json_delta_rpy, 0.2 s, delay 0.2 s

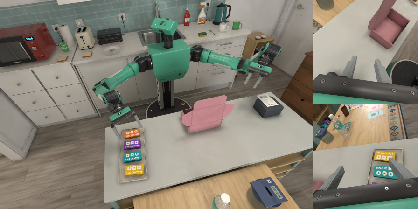R 769 -411 188, 76 30 -58, 22 -95 -20, 110. L 659 333 232, 30 -54 -79, -87 -49 0, 44. Base. Camera 1289 -339 842, -72 11 -69, 23 97 -8

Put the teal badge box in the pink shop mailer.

{"right": {"position": {"x": 0.7, "y": -5.2, "z": -30.5}, "rotation": {"roll": -3.7, "pitch": 2.5, "yaw": -5.8}}}
